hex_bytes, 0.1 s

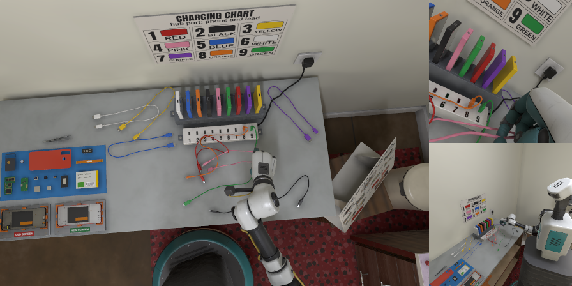R 126 1119 129, -3 98 20, 13 -19 97, 0, tips 19 39 105, 19 51 107, 7 45 63, -10 42 56, -22 41 51. Base. Camera 2091, -1 99 17, 100 1 0

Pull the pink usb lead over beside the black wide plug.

7927D171C83B7B1875FF2800800800800800800800800800800800800800800800800800800
